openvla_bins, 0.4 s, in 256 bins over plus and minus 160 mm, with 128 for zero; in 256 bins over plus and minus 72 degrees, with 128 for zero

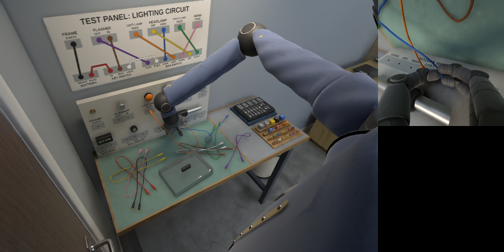R -77 0 1241, 2 15 99, -88 47 -5, 0, tips 0 -12 160, 15 2 160, -15 12 162. Base. Camera 912, 3 -74 -68

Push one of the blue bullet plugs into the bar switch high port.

125 124 131 129 130 130 0 128 128 128 128 128 128 128 128 128 128 128 128
